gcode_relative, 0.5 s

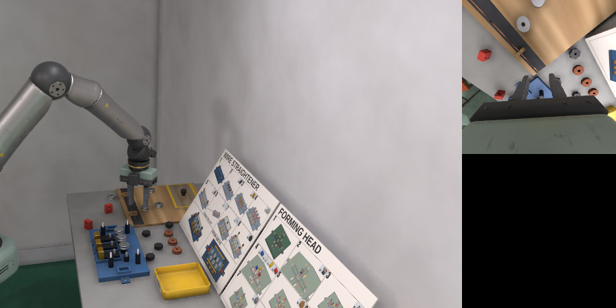R 436 -314 79, 0 0 -100, 2 -100 0, 41. Base. Camera -945 -993 807, 91 25 -33, 29 -96 7

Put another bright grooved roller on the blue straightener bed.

G91 G1 X94.9 Y24.1 Z-20.4 A0.6 B0.0 C28.9 S41.0
